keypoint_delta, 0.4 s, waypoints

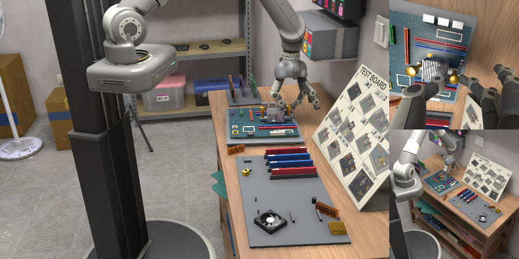R 308 624 1383, 0 100 2, 100 0 8, 16, tips 0 -20 175, 30 95 176, 0 19 177, -30 95 176. Base. Camera 717, -3 46 89, 100 7 0

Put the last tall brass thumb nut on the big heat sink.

R500500499517500514482500485t500520491i500501500m500467484r500500500 B500500500
